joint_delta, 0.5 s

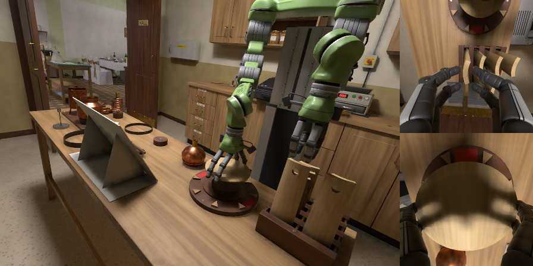R joints -27 21 37 24 31 -100 58, 546 40 93, -1 -1 -100, 100 0 -1, 126, tips 19 -88 137, 18 90 136, -18 90 136, -18 -89 136. L joints 9 6 90 3 40 -117 30, 579 276 276, 6 0 -100, -100 0 -6, 22, tips 18 19 146, 18 -19 147, -18 -19 146, -18 19 146. Torso joints 786. Base. Camera 1134 391 484, -71 -61 -35, -68 72 11

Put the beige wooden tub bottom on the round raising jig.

R501528435496474562471500t499509504i500486507m500486508r500513506 L500504511483499502498499i500500500m500500500r500500500 T497 B500500500
